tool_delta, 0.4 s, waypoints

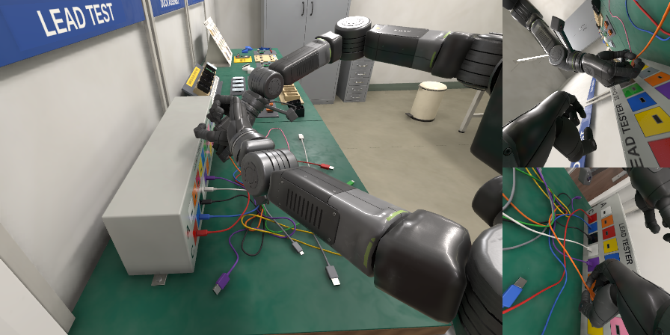R -74 382 611, -36 91 19, -47 0 -88, 0, tips 18 38 106, 18 57 108, 7 43 72, -10 41 64, -21 40 58. L -108 224 511, -91 -2 42, -41 22 -88, 10, tips 18 -29 106, 17 -65 108, 6 -43 74, -10 -41 66, -22 -39 60. Base. Camera 431, -1 56 83, 100 2 0

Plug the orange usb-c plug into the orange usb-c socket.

R510496528500500500501t500501500i500499499m500500500r500500500l501500499 L500500500500500500499t500501500i500501500m500500500r500500500l500500500 B500500500
